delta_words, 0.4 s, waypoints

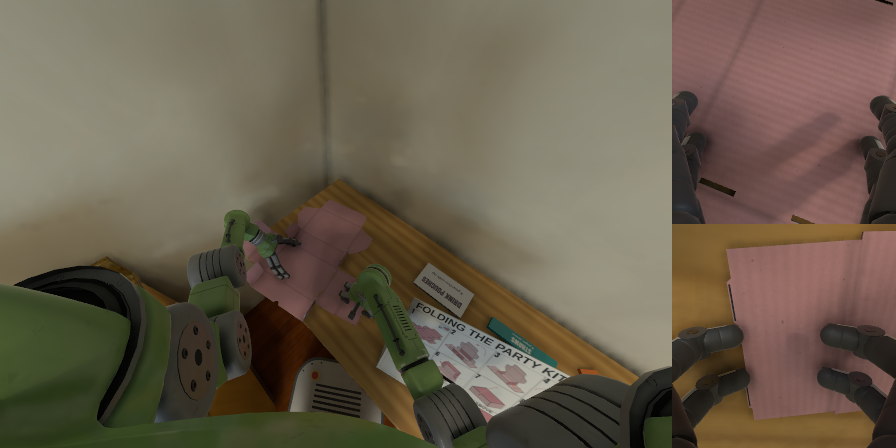R 77 832 256, -11 99 7, -85 -13 52, 52, tips 19 -35 132, 18 33 132, -18 33 132, -18 -35 132. L -185 811 424, 61 78 -13, -20 -1 -98, 126, tips 18 74 146, 18 -74 146, -18 -75 146, -18 74 146. Base. Camera 836, 0 80 60, 100 0 0

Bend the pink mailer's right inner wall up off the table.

R left 6 up 8 away 4 tipnear 3 tipright 5 close 15t500505500i500500500m500501500r500504500 L right 4 down 10 near 6 tipright 1t500500501i500500500m500527506r500474506 B500500500
